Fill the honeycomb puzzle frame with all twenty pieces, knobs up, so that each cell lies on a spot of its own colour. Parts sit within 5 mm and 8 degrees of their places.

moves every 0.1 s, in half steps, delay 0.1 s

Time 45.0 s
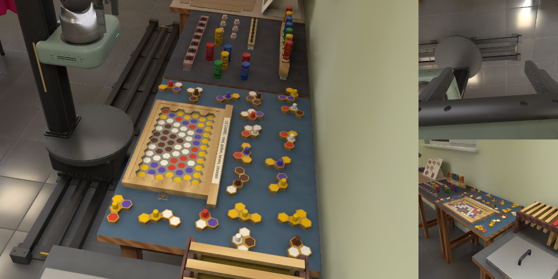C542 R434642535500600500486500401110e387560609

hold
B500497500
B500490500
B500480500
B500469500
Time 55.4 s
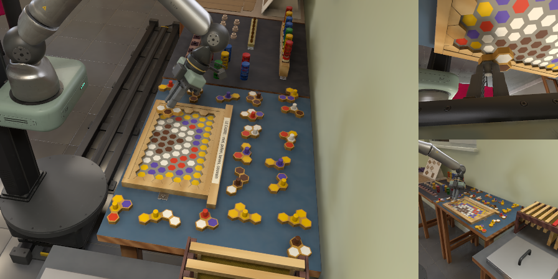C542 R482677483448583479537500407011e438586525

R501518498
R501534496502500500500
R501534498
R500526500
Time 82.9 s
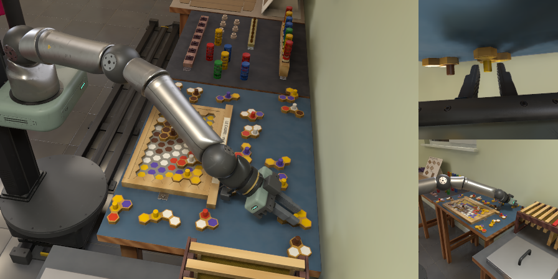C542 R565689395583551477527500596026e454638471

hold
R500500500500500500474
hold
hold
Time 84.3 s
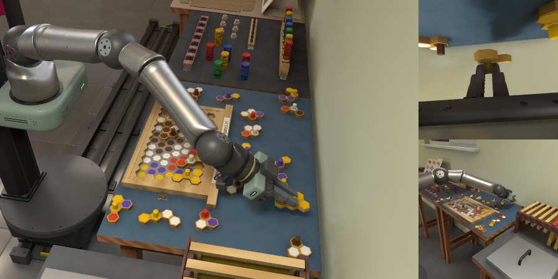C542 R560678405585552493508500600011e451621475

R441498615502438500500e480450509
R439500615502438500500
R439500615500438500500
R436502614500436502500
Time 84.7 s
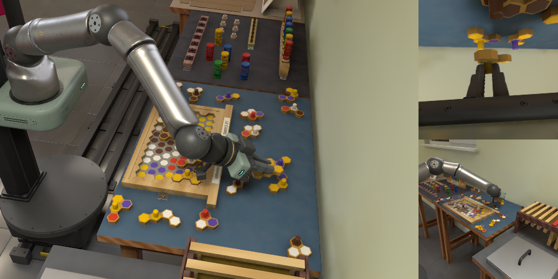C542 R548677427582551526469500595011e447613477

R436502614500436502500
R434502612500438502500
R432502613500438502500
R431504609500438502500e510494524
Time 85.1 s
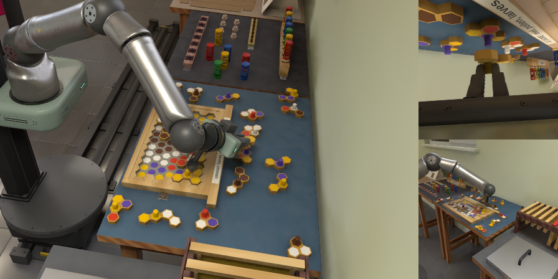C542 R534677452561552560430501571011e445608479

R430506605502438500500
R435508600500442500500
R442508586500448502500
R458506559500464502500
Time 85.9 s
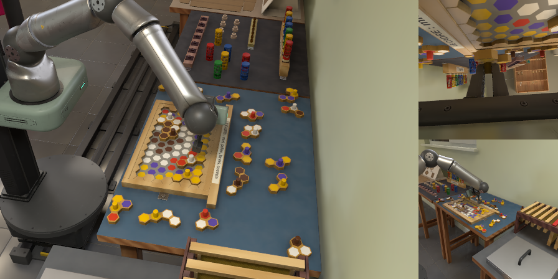C542 R513679483513551585401500515011e448605488

hold
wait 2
R500510500
R500520498
R500524498500502502500
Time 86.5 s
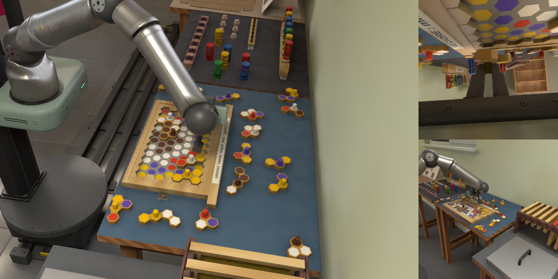C542 R513680483513551585401500515011e448606487

R500522500
R500520500
R500516500
R500514500
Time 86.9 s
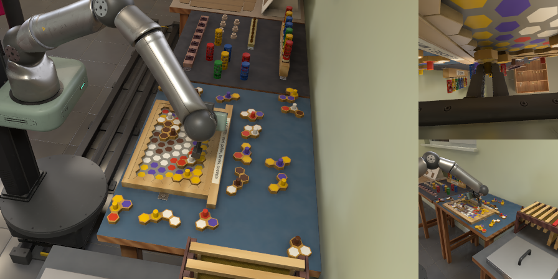C542 R513685483514551585401499516011e449608487

R500512500
hold
R500502500
hold
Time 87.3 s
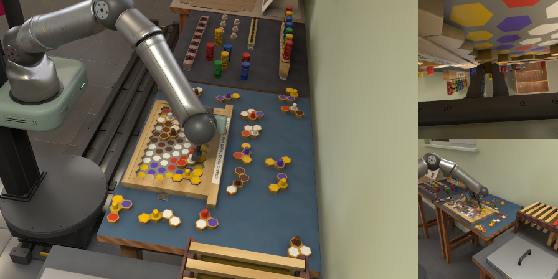C542 R513687483514551585401500516011e450609487

hold
R500502500500500500515
hold
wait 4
R500480500
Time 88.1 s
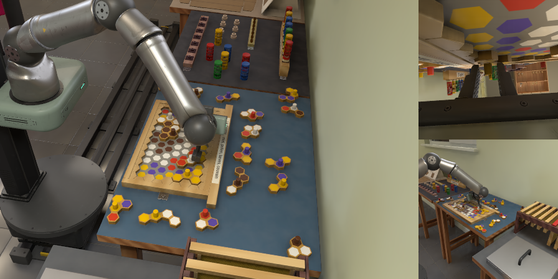C542 R513687483514551585401500516026e450609486

R500462502498498500500
R505460511491496498500e494474528
R513470528481494496500e495466546
R525486556458488496500
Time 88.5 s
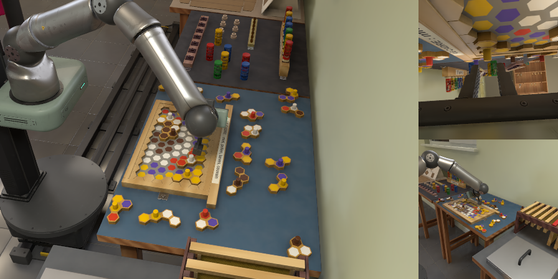C542 R513681484513554583401501515026e448605489

R535502578439480494500
R540512593429472494500
R542516591427470497500
R541516585433470502500
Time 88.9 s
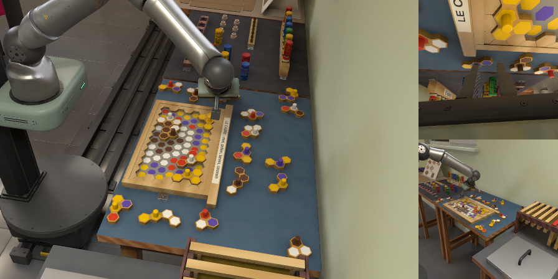C542 R521681502504586551400508495026e447595518

R534516574441474504500
R524514550460482503500
R513508528478490501500
R504506509
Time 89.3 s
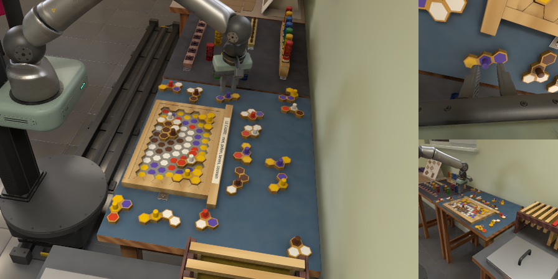C542 R527684516497598517403501477026e447598533

R501500504498498500500e502506510
hold
hold
R500514500
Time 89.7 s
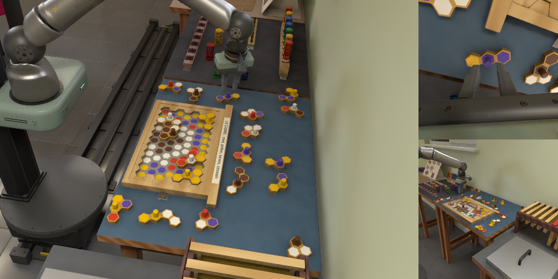C542 R528684517496599513403500474026e448599536

R500526500
R500528500
R500522500
R500516500
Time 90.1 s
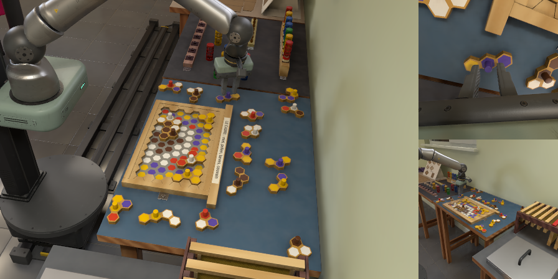C542 R528688517496599513403500475026e449601536

R500510500
hold
hold
R500500500500500500474
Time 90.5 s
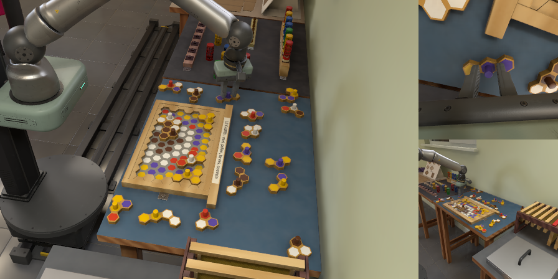C542 R528691517496599513403500475026e449601536

hold
hold
hold
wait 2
R500482500
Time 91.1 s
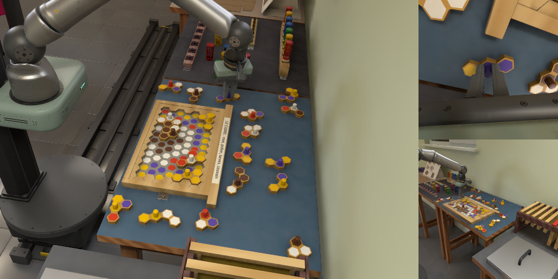C542 R528691517497599513403500475011e449601536

R500462498
R495452487
R488456468
R476466432
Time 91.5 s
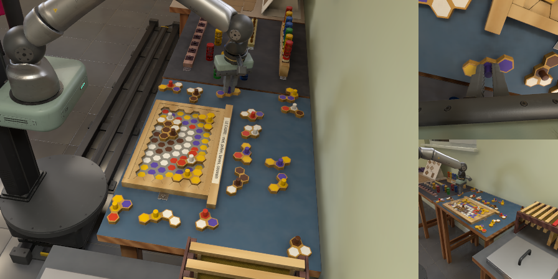C542 R527683515497599513403500474011e447597534

R466478399500498500500
R460490382e495486452
R457496381500498500500e499492451
R457500381e500496447
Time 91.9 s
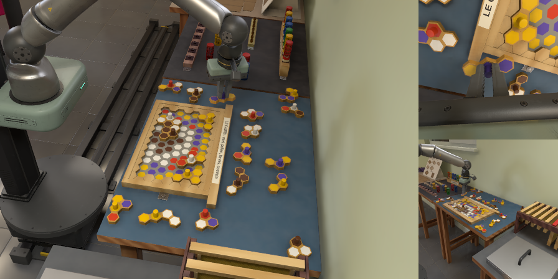C542 R521679496497599513404500474011e445594526

R459500378500498500500e501498442
R457502379e502504440
R457502379498498500500
R459502380498498500500
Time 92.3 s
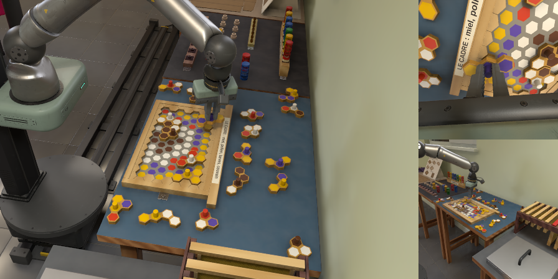C542 R510679465496599514404500472011e445594510

R460504382
R462508390500498500500
R467506403
R476506434
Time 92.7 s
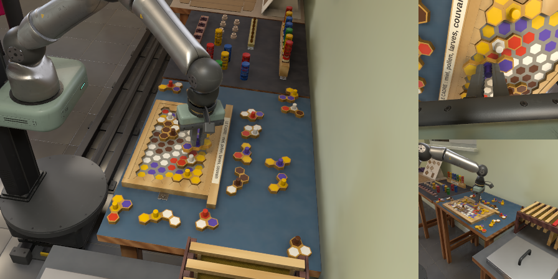C542 R502680440496599513404500471011e446598495

R487506464
R495502487
hold
hold
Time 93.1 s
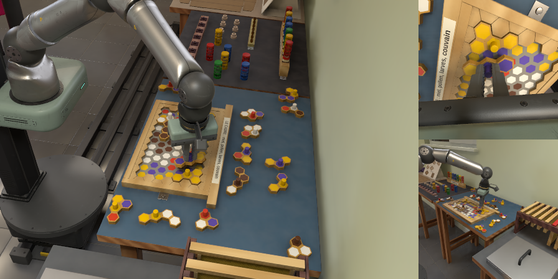C542 R499681433496599513404500471011e445600492

hold
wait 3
R502500501
hold
hold
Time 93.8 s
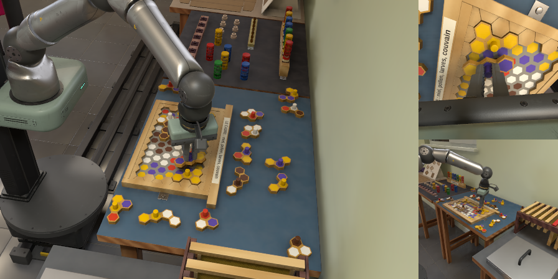C542 R500681433496599513404500471011e446600493

hold
R500508500
R500518500
R500522500
R500518500
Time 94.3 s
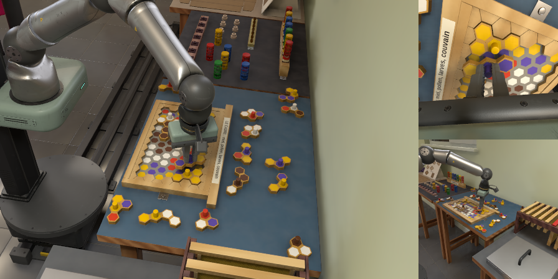C542 R500684433496599513404500471011e446601492

R500510500
hold
R500500500
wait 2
R500502500
R500506498
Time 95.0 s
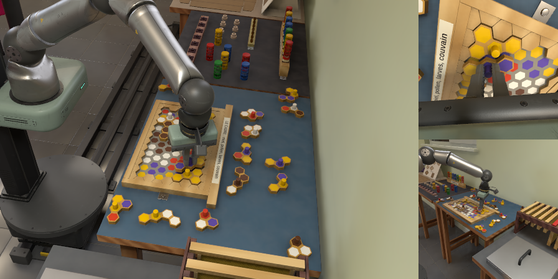C542 R500686433496599513404500471011e447601492

R500510498
R500514500
R500514500
R500512500
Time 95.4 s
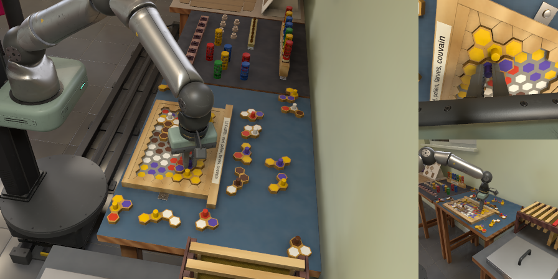C542 R500688433496599513404500471011e447602492

hold
hold
R500502500500500500515
hold
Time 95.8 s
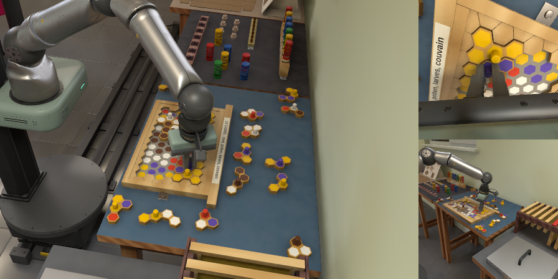C542 R500689433496599513404500471020e447602492

hold
hold
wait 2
R500480500e501496506
R502462501
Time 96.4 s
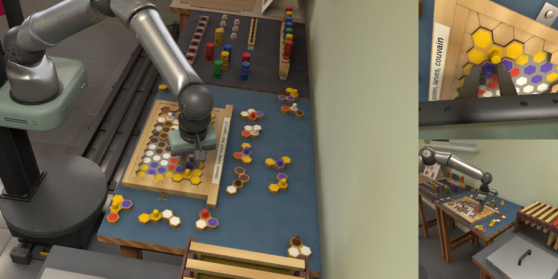C542 R499687433496599513404500471026e447602492

R511458510500498498500
R521466518498494499500
R546476538495490497500
R567488556493486496500
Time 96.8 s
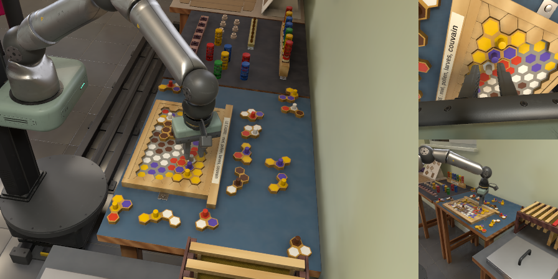C542 R505680438497599511406501467026e447600496

R577496566490484494500
R582500567488482493500
R582502567488482493500
R580504568488484495500
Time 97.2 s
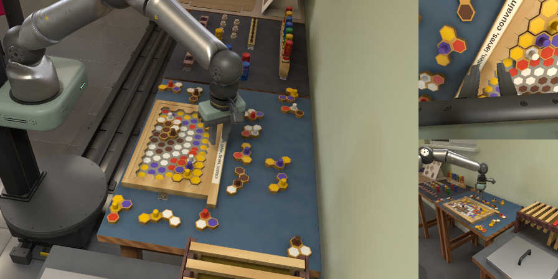C542 R520679451500600504410502456026e450602502

R580508568488484495500
R580512568490484494500
R574514563491484496500
R567518556491486496500
